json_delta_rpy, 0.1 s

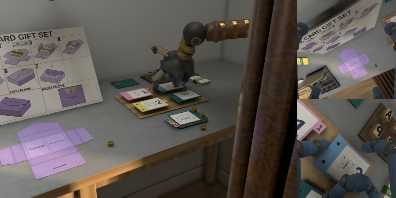R 712 -235 28, 53 0 -85, 1 -100 0, 106, tips 0 -62 179, 55 0 179, 0 63 179, 26 0 113. L 773 241 405, 4 -2 -100, 32 -95 3, 195, tips 0 110 179, 110 0 179, 0 -110 179, -110 0 179. Camera -255 396 470, 80 -44 -40, -48 -87 0

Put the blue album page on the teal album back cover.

{"right": {"position": {"x": 0.6, "y": -0.1, "z": 6.8}, "grip": 0.46}}
